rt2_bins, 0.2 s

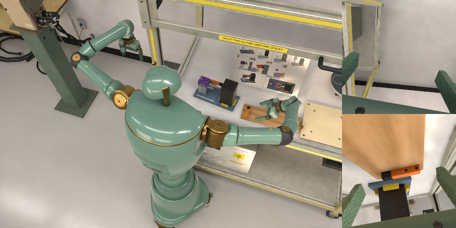R 449 -367 49, -5 71 -70, -100 -8 0, 102. L 351 396 289, 0 0 -100, 0 100 0, 110. Base. Camera -584 -421 1539, 45 29 -84, 45 -89 -7

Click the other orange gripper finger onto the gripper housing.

0 127 148 122 128 128 128 18 128 128 128 128 128 128 0 128 128 128
